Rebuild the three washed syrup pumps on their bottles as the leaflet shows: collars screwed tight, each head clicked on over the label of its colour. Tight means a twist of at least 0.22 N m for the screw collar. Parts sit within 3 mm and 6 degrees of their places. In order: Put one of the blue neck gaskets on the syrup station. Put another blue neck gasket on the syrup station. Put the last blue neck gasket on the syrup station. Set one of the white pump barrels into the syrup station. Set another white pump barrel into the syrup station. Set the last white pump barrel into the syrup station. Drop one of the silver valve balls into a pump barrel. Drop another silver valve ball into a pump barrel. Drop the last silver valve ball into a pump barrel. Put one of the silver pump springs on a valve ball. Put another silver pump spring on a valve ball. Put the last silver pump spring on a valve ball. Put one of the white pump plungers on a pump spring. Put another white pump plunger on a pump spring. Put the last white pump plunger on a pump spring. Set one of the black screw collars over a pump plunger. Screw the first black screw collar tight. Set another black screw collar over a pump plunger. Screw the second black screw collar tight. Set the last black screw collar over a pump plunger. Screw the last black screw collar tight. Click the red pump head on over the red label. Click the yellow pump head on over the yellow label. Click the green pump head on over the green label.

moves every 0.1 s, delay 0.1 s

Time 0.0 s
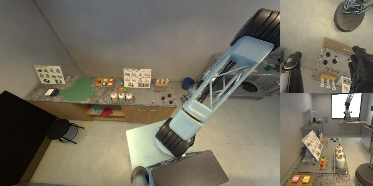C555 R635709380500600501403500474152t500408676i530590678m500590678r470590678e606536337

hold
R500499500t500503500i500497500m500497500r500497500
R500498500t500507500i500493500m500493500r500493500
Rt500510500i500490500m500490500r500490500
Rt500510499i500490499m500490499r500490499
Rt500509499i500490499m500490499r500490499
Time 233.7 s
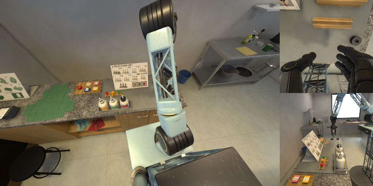C555 R569698404501600501599499513065t500455676i530542678m500543678r470542678e523534356

R555514516500482499500
R554516516500482499500
R548517514501482499500
R541519511501483499500
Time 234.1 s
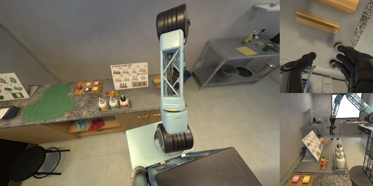C555 R593704411502600501592497539065t500455676i530542678m500543678r470542678e540541366

R529520508501487499500
R517521505500492500500
R507518503
R501513501501499500500
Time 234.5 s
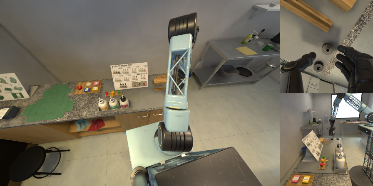C555 R606712415502600502583497556065t500455676i530542678m500543678r470542678e554548372

R499507500
hold
hold
R500505500
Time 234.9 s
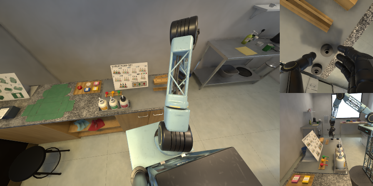C555 R606716416502600502582497557065t500455676i530542678m500543678r470542678e556550373

R501512500
R500520501
R500523501
R500519500
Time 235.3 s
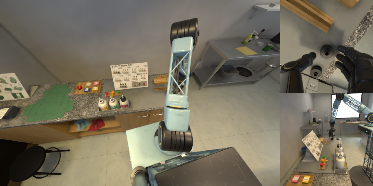C555 R606721416502600502582497557065t500455676i530542678m500543678r470542678e558553375

R500512500
R500506499
hold
R501500500
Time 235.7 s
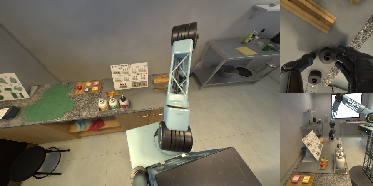C555 R606727416502600502582497557065t500455676i530542678m500543678r470542678e560557378

hold
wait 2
Rt500504500i500497500m500496499r500497500
Rt500507500i500493500m500493499r500493500
Rt500510500i500490500m500490500r500490500
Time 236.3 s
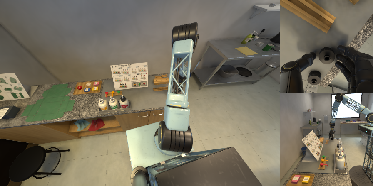C555 R606727416502600502582497557064t500455676i530542678m500543678r470542678e561557378

Rt500512500i500489500m500489500r500489500
Rt500502499i500499500m500500501r500500501
Rt500504499i500500499m500499500r500501500
Rt500507498i500500499m500497499r500500499
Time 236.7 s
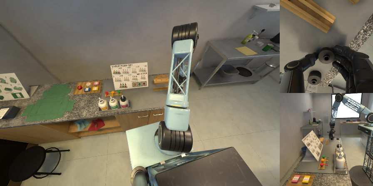C555 R606727416502600502582497557048t500464676i530532678m500535678r470532678e561557378

Rt500509498i500497499m500494498r500497499
R500497500t500507498
R500492499t500508498i500496500m500491498r500496499
R497483498500497499500t500507499r500497500
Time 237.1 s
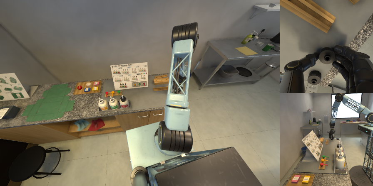C555 R606726416502600502582497557047t500466675i530532677m500537678r470532677e560557378

R493475497500491499500r500497500e486481489
R484469495499481500500m500489498
R473468492498469500500t500507499i500499500r500498500
R464468489498460499500i500498500
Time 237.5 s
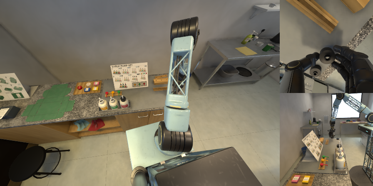C555 R603717414503600503573496568047t500467675i530529677m500537678r470529677e556549373

R456469487498456499500
R452472486498456499500
R451474485497457500500
R449476485497458500500t500508498m500488498r500499500
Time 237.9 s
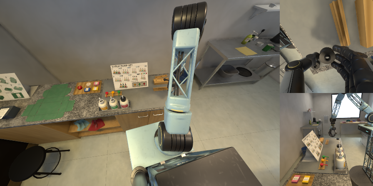C555 R586704409503600503521497598047t500467676i530527677m500537678r470528677e551535360

R447477485497458500500
R446479484498459500500
R447480484498460500500
R447481484498460500500
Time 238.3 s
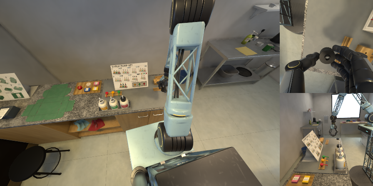C555 R564694403503600502460500592046t500467676i530527677m500537678r470527677e544525348

R446482484497460500500
R446483484497461500500e485487476
R446483485498461500500
R445484484498461501500
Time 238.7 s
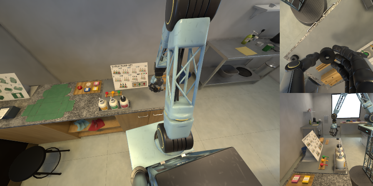C555 R541686396503600501416502554046t500467676i530527677m500537678r470527677e537518336

R446485484498461501500
R446486485498461501500
R445486484498460500500
R445486484498460500500
